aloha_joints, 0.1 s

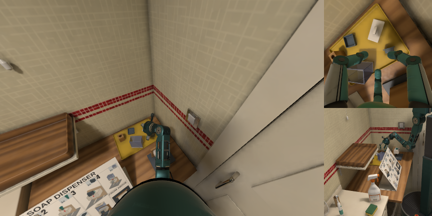R joints 2 12 101 47 -70 120, 556 93 118, 35 22 -91, -50 -78 -38, 55, tips 0 -36 153, 30 18 152, -31 18 153. Torso joints 741. Base. Camera 111 -2 818, 70 -1 -71, -2 -100 0
[0.035, 0.211, 1.767, 0.822, -1.224, 2.099, 0.37, 0.000, -0.036, 0.153, 0.030, 0.018, 0.152, -0.031, 0.018, 0.153, 0.741, 0.000, 0.000, 0.000]

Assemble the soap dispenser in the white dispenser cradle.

[0.042, 0.142, 1.783, 0.762, -1.001, 2.249, 0.37, 0.000, -0.036, 0.153, 0.030, 0.017, 0.152, -0.031, 0.018, 0.153, 0.741, 0.000, 0.000, 0.000]
